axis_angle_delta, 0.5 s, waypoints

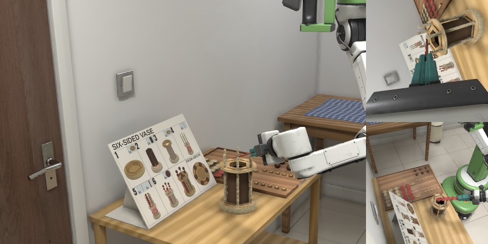R 546 388 238, 71 -57 -42, -33 26 -91, 3. Base. Camera 29 1780 774, 47 -84 -28, -88 -48 -3

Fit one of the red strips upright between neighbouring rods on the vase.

position: 4.1 -3.3 7.5; rotation: 0.62 0.78 0.00 32.6; gripper: 0.3
base: 0.0 0.0 0.0
